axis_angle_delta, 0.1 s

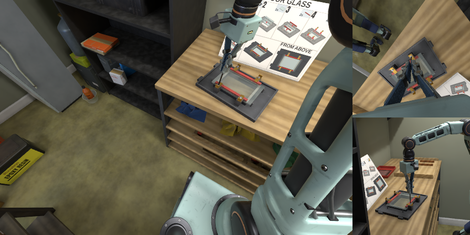R 471 240 1024, 0 0 -100, 56 83 -1, 4. Base. Head 30 58. Camera -21 170 1392, 46 27 -85, 51 -86 0

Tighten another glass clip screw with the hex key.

position: 0.0 0.0 -0.4; rotation: 0.00 0.00 -1.00 4.0; gripper: 0.0
base: 0.0 0.0 0.0
